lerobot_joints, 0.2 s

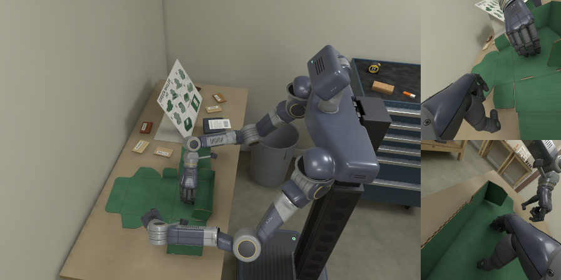R joints 10 40 -41 64 59 -80 -68, 501 -3 16, 1 1 -100, -4 100 1, 81, tips 15 -2 124, 21 94 126, 5 94 124, -13 96 122, -28 96 106. L joints 33 53 -52 44 85 -67 -75, 622 199 35, 8 -17 -98, -45 87 -19, 29, tips 16 -16 107, 16 -78 107, 6 -44 74, -10 -40 66, -21 -39 59. Torso joints 598. Base. Camera 350 957 1241, 6 -73 -68, -99 -10 2
{"right_j1.pos": 10.4, "right_j2.pos": 39.6, "right_j3.pos": -41.1, "right_j4.pos": 63.7, "right_j5.pos": 59.2, "right_j6.pos": -79.7, "right_j7.pos": -68.2, "right_grip.pos": 84, "right_thumb_x.pos": 15.3, "right_thumb_y.pos": -1.8, "right_thumb_z.pos": 124.1, "right_index_x.pos": 21.1, "right_index_y.pos": 94.0, "right_index_z.pos": 125.5, "right_middle_x.pos": 4.6, "right_middle_y.pos": 93.7, "right_middle_z.pos": 124.5, "right_ring_x.pos": -12.5, "right_ring_y.pos": 95.7, "right_ring_z.pos": 122.0, "right_little_x.pos": -28.1, "right_little_y.pos": 96.3, "right_little_z.pos": 106.5, "left_j1.pos": 33.2, "left_j2.pos": 53.2, "left_j3.pos": -51.7, "left_j4.pos": 43.9, "left_j5.pos": 85.0, "left_j6.pos": -66.8, "left_j7.pos": -74.9, "left_grip.pos": 31, "left_thumb_x.pos": 15.7, "left_thumb_y.pos": -16.5, "left_thumb_z.pos": 107.0, "left_index_x.pos": 16.0, "left_index_y.pos": -77.8, "left_index_z.pos": 107.4, "left_middle_x.pos": 5.8, "left_middle_y.pos": -43.7, "left_middle_z.pos": 74.1, "left_ring_x.pos": -10.1, "left_ring_y.pos": -40.3, "left_ring_z.pos": 65.7, "left_little_x.pos": -21.4, "left_little_y.pos": -38.9, "left_little_z.pos": 59.4, "t1.pos": 597.9, "forward.pos": 0.0, "left.pos": 0.0, "turn_left.pos": 0.0}

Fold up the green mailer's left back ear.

{"right_j1.pos": 10.1, "right_j2.pos": 39.3, "right_j3.pos": -41.3, "right_j4.pos": 62.2, "right_j5.pos": 58.7, "right_j6.pos": -78.8, "right_j7.pos": -68.7, "right_grip.pos": 83, "right_thumb_x.pos": 15.3, "right_thumb_y.pos": 0.3, "right_thumb_z.pos": 124.5, "right_index_x.pos": 21.0, "right_index_y.pos": 94.5, "right_index_z.pos": 125.5, "right_middle_x.pos": 3.6, "right_middle_y.pos": 94.5, "right_middle_z.pos": 125.4, "right_ring_x.pos": -12.6, "right_ring_y.pos": 96.1, "right_ring_z.pos": 122.0, "right_little_x.pos": -28.1, "right_little_y.pos": 96.4, "right_little_z.pos": 106.5, "left_j1.pos": 30.9, "left_j2.pos": 52.4, "left_j3.pos": -51.4, "left_j4.pos": 39.5, "left_j5.pos": 86.1, "left_j6.pos": -64.5, "left_j7.pos": -78.4, "left_grip.pos": 31, "left_thumb_x.pos": 15.6, "left_thumb_y.pos": -16.5, "left_thumb_z.pos": 107.0, "left_index_x.pos": 16.0, "left_index_y.pos": -77.9, "left_index_z.pos": 107.4, "left_middle_x.pos": 6.3, "left_middle_y.pos": -43.7, "left_middle_z.pos": 73.8, "left_ring_x.pos": -10.4, "left_ring_y.pos": -40.3, "left_ring_z.pos": 65.6, "left_little_x.pos": -20.8, "left_little_y.pos": -38.9, "left_little_z.pos": 59.1, "t1.pos": 597.1, "forward.pos": 0.0, "left.pos": 0.0, "turn_left.pos": 0.0}
